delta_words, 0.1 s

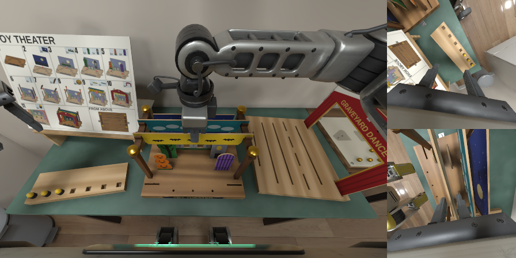R 3 309 226, 0 100 0, 3 0 100, 24. L -375 244 175, 0 100 0, -71 0 -71, 60. Base. Head 0 52. Camera 529, 0 79 61, 100 0 0

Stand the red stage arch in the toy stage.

R right 31 up 30 away 3 cw 5 open 14 L right 0 B500500500 E500500
